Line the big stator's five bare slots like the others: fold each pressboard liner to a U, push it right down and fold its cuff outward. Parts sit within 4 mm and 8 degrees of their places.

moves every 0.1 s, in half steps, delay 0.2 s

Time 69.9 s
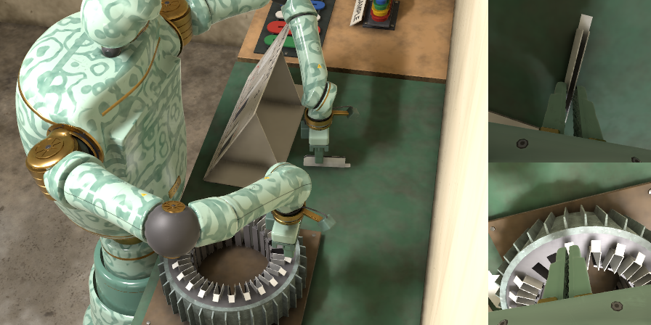C547 R507834494500600500475500403002e458753449 L529866592500600500491500400006e512771651

L500500500
hold
hold
hold
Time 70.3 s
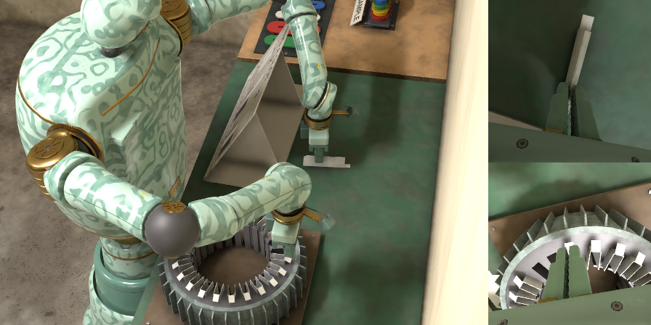C547 R507834494500600500475500403002e458753449 L529866592500600500491500400006e512771651

R500498500500500500524 L500472492500500498504
L502444481499502496500
L509428459495508489500e508464488
R498500500 L515428437493512479500
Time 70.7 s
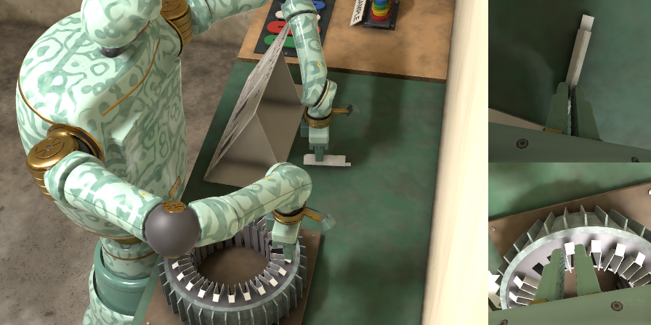C547 R508834494500600500475500403026e458753449 L529862591501600499491500400006e512770651

L518434424492514471500
L520444422489516470500
L518450426489518470500
L515454429489518470500
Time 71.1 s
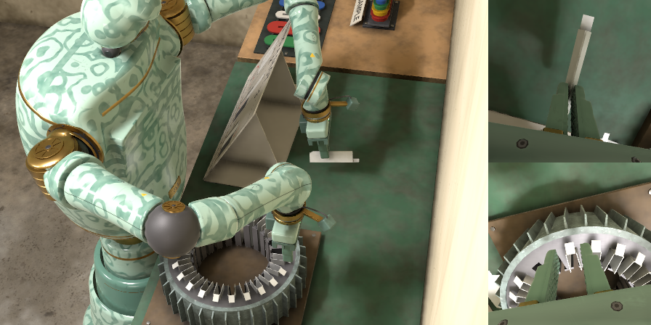C547 R507834493500600500475500403026e458753449 L532849580514599495484497401006e514763648

L512454432489516470500
L510454436487516468500
L507454441487516468500
L506454443489516470500
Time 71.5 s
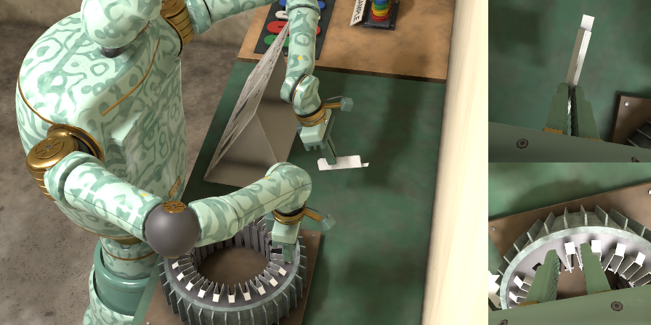C547 R507834494500600500475500403026e458753449 L536838563537591483469495405006e517761641

L502454444489518470500
R498496498 L500452445489518470500
R488474490502502500500 L499452447489516468500
R473448481502506500500 L499450449489516468500e507498476
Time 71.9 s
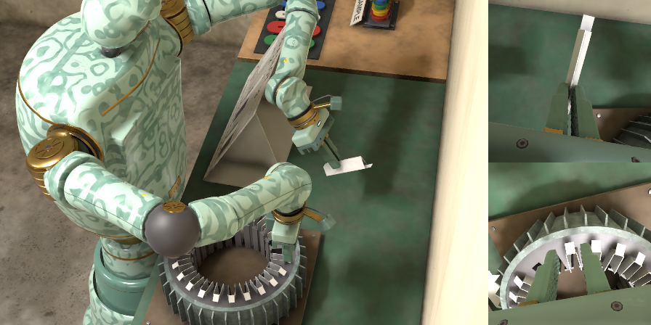C547 R507834493500600500475500403026e458753449 L537828550553579470456495410006e519760635

R460428468504512499500 L495450448489518470500e507496474
R453418461508516498500 L493450448489516470500e507500474
R460406466510522498500 L490452447489516468500e508504470
R476398475512524497500 L487452443489516470500e507506466
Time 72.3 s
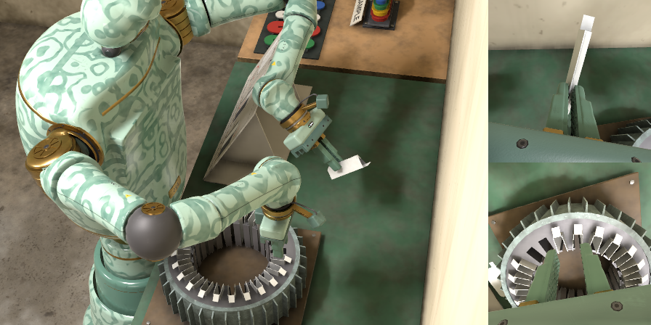C547 R501822489501600502469502405026e451747443 L537818539564563457444500417006e520760630

R488392484512528497500 L487456443489518470500e506508464
R500390490512528497500 L487458439489518470500e505508460
R507390494512528499500 L484462436489516470500e506510452
R518388496512530497500 L479464431487516468500e504514444
